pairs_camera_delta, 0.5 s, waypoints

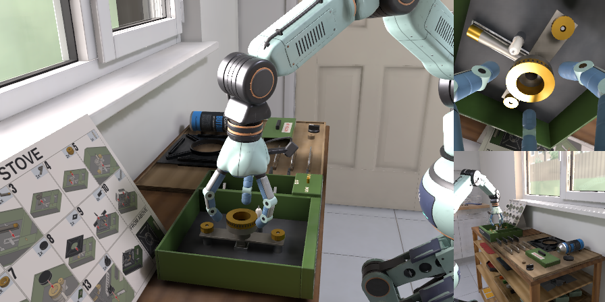R 27 110 820, -2 91 42, -23 40 -89, 74, tips 0 -45 147, 38 22 146, -39 22 146. Base. Camera 497, -3 -93 -37

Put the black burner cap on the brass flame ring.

position x=+4 y=-59 z=+74 rotation rx=-0.2 ry=+1.1 rz=+0.1 grip=+1 index index_x=+1 index_y=+0 index_z=+0 middle middle_x=+0 middle_y=+0 middle_z=+0
